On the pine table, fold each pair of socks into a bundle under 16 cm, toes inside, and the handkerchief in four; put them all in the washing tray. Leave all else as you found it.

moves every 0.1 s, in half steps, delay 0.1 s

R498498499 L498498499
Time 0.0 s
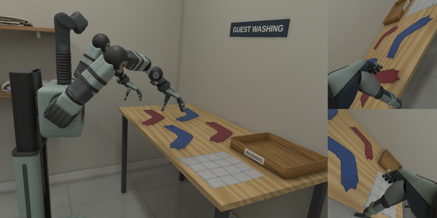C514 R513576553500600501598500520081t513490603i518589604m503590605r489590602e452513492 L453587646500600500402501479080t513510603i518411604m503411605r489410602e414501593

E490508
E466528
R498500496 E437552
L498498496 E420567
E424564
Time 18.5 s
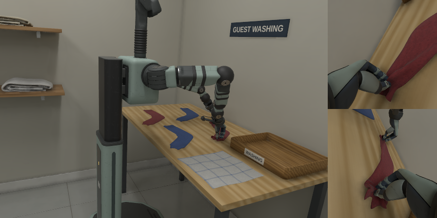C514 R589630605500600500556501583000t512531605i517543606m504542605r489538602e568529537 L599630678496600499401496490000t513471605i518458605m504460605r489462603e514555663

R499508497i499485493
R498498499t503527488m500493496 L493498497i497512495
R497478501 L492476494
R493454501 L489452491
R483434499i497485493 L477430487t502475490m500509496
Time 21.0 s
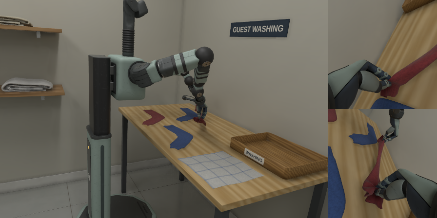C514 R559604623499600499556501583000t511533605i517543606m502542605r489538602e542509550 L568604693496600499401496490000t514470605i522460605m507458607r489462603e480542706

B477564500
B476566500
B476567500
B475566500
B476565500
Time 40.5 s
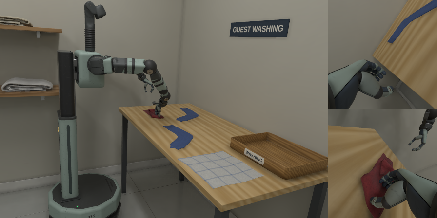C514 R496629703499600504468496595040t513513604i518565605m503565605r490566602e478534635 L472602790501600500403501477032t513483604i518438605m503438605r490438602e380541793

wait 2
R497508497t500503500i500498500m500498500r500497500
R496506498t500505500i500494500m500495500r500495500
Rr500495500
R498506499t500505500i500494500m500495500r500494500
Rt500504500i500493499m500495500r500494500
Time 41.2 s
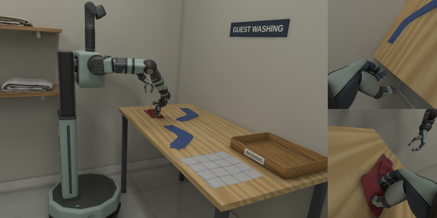C514 R496629704499600504468496595034t512515604i518562606m503562605r490561602e478534635 L472602790501600500403501477032t513483604i518438605m503438605r490438602e380541793

R497508497t500505500i500493499m500495500r500494500
R497508497t500505500i500494500m500495500r500494500
R496506498t500505500i500495500m500495500r500494500
Rt500506500i500494500m500495500r500494500
R497508497t501506500i500493500m500495500r500494499
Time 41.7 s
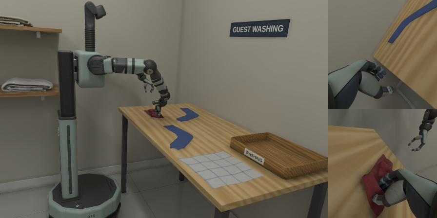C514 R495629705499600504468496595024t512519605i518555606m503555605r490552603e478534636 L472602790501600500403501477032t513483604i518438605m503438605r490438602e380541793

R497508497t501507500i500493500m500495500r500494499
R497508497t501508499i500492499m500495500r500494500
R497508497t501508499i500497499m500494500r500495500
R497508497t501504499m500494500r500495500
R497508497m500494499r500494500
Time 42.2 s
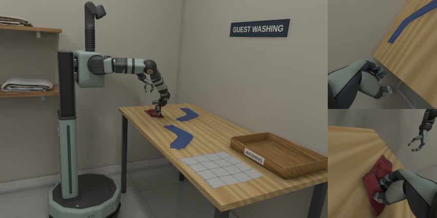C514 R495628705499600504468496595015t512523605i518551606m503550606r490544602e478534636 L472602790501600500403501477032t513483604i518438605m503438605r490438602e380541793

R497508497t501510497i499493498m500497498r500499500
R497508497t502519495i499489497m500496498
R497508497t503526491i499486495m500494497
Rt503525491
Ri499486494
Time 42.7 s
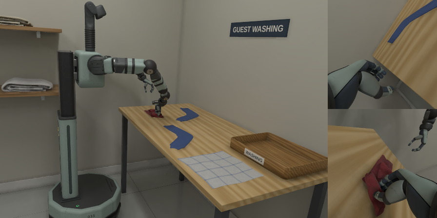C514 R495628706499600504468496595008t512527604i517548606m503547605r489543603e477534637 L472602790501600500403501477032t513483604i518438605m503438605r490438602e380541793

R497508497m501494497r500498499
Rt504523491
R497506497i500485494
R498496499500500500500
R494480504498498499500t504524491
R488462512498496499500r501498500
R479444528498494499500m500494498
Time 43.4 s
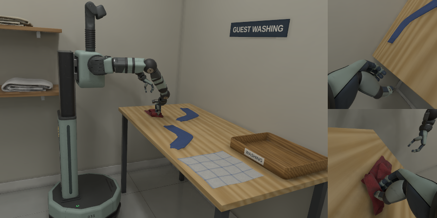C514 R494626707499600503467497594006t512528604i517547606m504546604r489543603e477532637 L472602790501600500403501477032t513483604i518438605m503438605r490438602e380541793

R471434544498492499500r500497499
R462444564498492499500r500497499
R455460578498492499500t503524491i500484494
R453484588498490499500m501494497
R456504590498490499500t503524490m501493497r501497499
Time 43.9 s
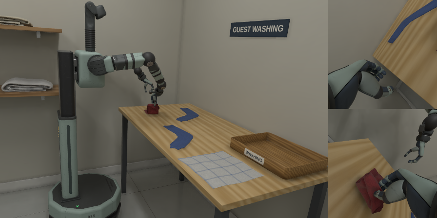C514 R485613723500600501460499592006t512528605i518548606m503546605r489542603e474523646 L472602790501600500403501477032t513483604i518438605m503438605r490438602e380541793

R461524579498492499500i498483493
R468536565498492499500t503525490
R476540542500494500500r500497499
R486536522501496498500m500492497
R494522508r500496499
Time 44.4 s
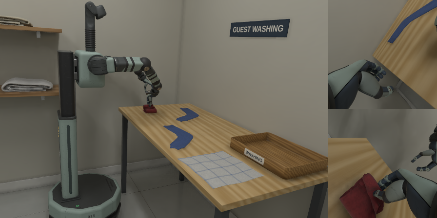C514 R477621741500600499454500589006t513528605i519547606m504546605r489542603e467532664 L472602791501600500403501477032t513483604i518438605m503438605r490438602e380541793

hold
Ri497483493
hold
Rr501498499 L503500495
R498498495t500516494i495491496m499500498r500505500 L516500479502504501500
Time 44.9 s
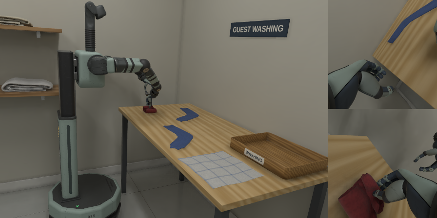C514 R476623742501600500454501589005t514527605i523545606m504545606r488541604e466535666 L472602790501600500403501477032t513483604i518438605m503438605r490438602e380541793

R498494495500502500500t498498499i496508500m499513500r499519501 L535498461502508501500
R500476496500512500500t498484499i497522500m499523500r499527500 L549496446500512500500
R501456494502522501500t500481500i498520499m500520500r501521498 L557498438500514500500
R500440485502530501500t500481499i498517498m500513499e517450464 L555498437500514500500
R499436473500534500500t500493500i499507499m500505500r502504499 L551498442500512500500
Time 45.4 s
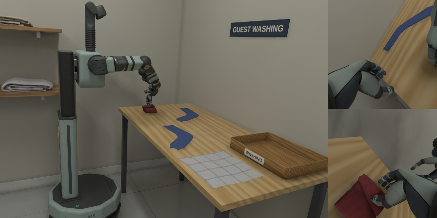C514 R476616741500600500464500593041t513513605i519565606m503567606r488567603e467530663 L484602779500600500401500487032t513483604i518438605m503438605r490438602e391540789

R501446454500536500500t500499500i499502500m500501500 L535498457500508500500
R503466435500538500500 L518498475500506500500
R505480427500538500500i500499500 L510498487
R506488426500536500500t500501500 L509498489501502498500e513506491
R506490424500536500500 L508498488e513510491
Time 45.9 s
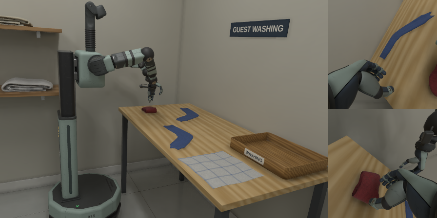C514 R478606727500600500498500600048t513509604i518569605m503569605r490569603e472515648 L491602771500600500400500493032t513483604i518438605m503438605r490438602e400540784

R507492422500536500500 L508500488500502500500
R505492421500536500500 L508500486
R506492424500536500500e503490440 L508498486502504501500
R506490426500538500500 L508498488
R506490426500538500500 L508498486500502500500
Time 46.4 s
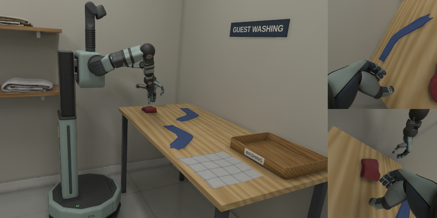C514 R480604706500600500532500595047t513509604i518569605m503569605r490569603e473510630 L494602768500600501400500495032t513483604i518438605m503438605r490438602e403541782

R506492426500536500500 L508498486500502500500
R504492429500534500500 L509498489500502500500
R504494443500528500500 L507500490500502500500
R503496460500520500500 L503498493
R501496478 L502498496
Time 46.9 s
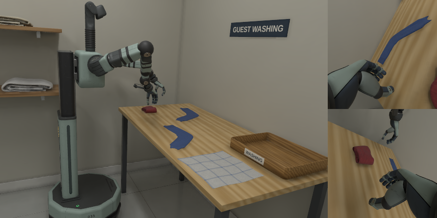C514 R482602689500600501559499581047t513509604i518569605m503569605r490569603e472506616 L497602765500600501400500497032t513483604i518438605m503438605r490438602e406540779

hold
hold
R497500501
hold
hold
L496498500
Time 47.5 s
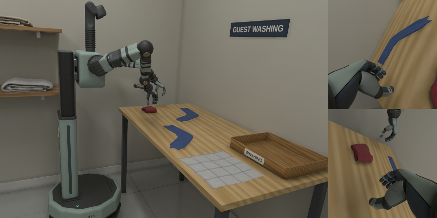C514 R482602687500600501560499580047t513509604i518569605m503569605r490569603e471506615 L497602765500600501400500497032t513483604i518438605m503438605r490438602e407540779

R497498501
hold
R497500501
hold
hold
B502499500
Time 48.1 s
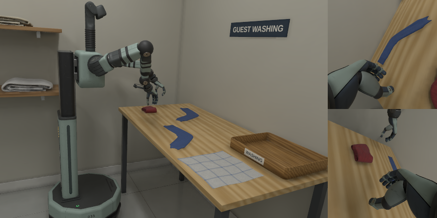C514 R482602687500600501560499580047t513509604i518569605m503569605r490569603e471506615 L497602765500600500400500497032t513483604i518438605m503438605r490438602e407540779

R496498498 B509497500
B519493500
R504502500499502502500 B529490500
B537487499
B543485499
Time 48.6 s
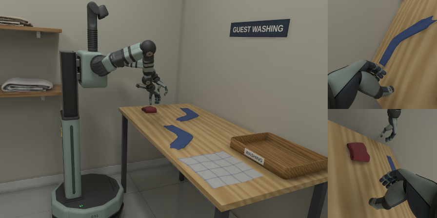C514 R489602688500600501561499579047t513509604i518569605m503569605r490569603e479506616 L504602766500600500400500497032t513483604i518438605m503438605r490438602e414540779

B547484500
B549483500
R495496498 B548483499
B544484499
B539486500
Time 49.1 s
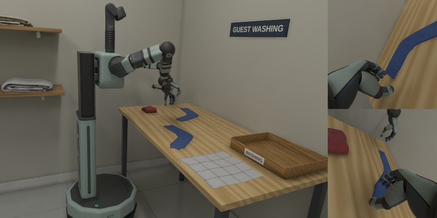C514 R516602690500600501561500579047t513509604i518569605m503569605r490569603e505505618 L531602768500600500400500497032t513483604i518438605m503438605r490438602e441540782

B533489500
B524492500
B514495500
hold
hold
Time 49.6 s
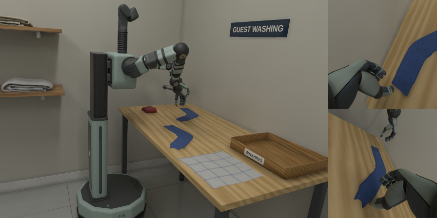C514 R533603692499600501561500579047t513509604i518569605m503569605r490569603e521505620 L548602769499600500400500497032t513483604i518438605m503438605r490438602e457540784

hold
hold
hold
hold
hold
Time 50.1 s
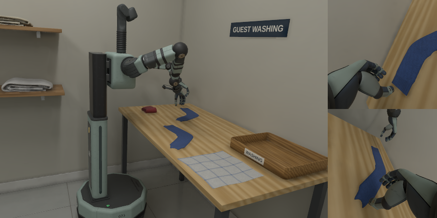C514 R532602692500600501561500579047t513509604i518569605m503569605r490569603e522505620 L547602769500600500400500497032t513483604i518438605m503438605r490438602e457540784

hold
hold
hold
R510522502 L510522502
R521546507 L522546505
